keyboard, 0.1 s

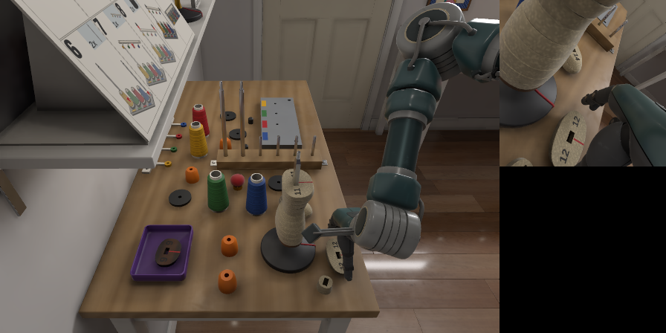R 187 555 403, 6 100 1, -2 -1 100, 96, tips 15 -12 123, 24 105 125, 6 106 126, -10 40 66, -21 39 59. Base. Camera 591, 0 63 77, 100 1 0

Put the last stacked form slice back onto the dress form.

> f5 w1 q1
